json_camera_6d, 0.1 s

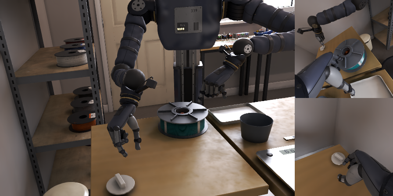R -50 154 784, 31 95 8, -73 29 -61, 20, tips 15 23 124, 16 71 125, 6 43 74, -10 40 66, -22 39 60. L 254 3 1025, 3 91 42, 94 -17 30, 71, tips 15 12 123, 15 -105 124, 7 -43 74, -10 -40 66, -22 -39 60. Base. Camera 502, -6 -93 -37
{"right": {"position": [-0.050, 0.154, 0.784], "rotation": [0.603, -0.133, -0.787, -0.734, 0.293, -0.612], "gripper": 0.020, "thumb": [0.015, 0.023, 0.124], "index": [0.016, 0.071, 0.125], "middle": [0.006, 0.043, 0.074], "ring": [-0.010, 0.040, 0.066], "little": [-0.022, 0.039, 0.060]}, "left": {"position": [0.254, 0.003, 1.025], "rotation": [-0.343, -0.385, 0.857, 0.939, -0.170, 0.300], "gripper": 0.071, "thumb": [0.015, 0.012, 0.123], "index": [0.015, -0.105, 0.124], "middle": [0.007, -0.043, 0.074], "ring": [-0.010, -0.040, 0.066], "little": [-0.022, -0.039, 0.060]}, "base": [0.000, 0.000, 0.000]}

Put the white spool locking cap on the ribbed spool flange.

{"right": {"position": [-0.066, 0.177, 0.749], "rotation": [0.496, -0.123, -0.859, -0.821, 0.254, -0.511], "gripper": 0.020, "thumb": [0.015, 0.022, 0.124], "index": [0.015, 0.071, 0.125], "middle": [0.006, 0.044, 0.074], "ring": [-0.010, 0.040, 0.066], "little": [-0.021, 0.039, 0.060]}, "left": {"position": [0.261, 0.004, 1.028], "rotation": [-0.148, -0.385, 0.911, 0.988, -0.107, 0.116], "gripper": 0.072, "thumb": [0.015, 0.013, 0.123], "index": [0.015, -0.106, 0.124], "middle": [0.007, -0.043, 0.074], "ring": [-0.010, -0.040, 0.066], "little": [-0.022, -0.039, 0.060]}, "base": [0.000, 0.000, 0.000]}
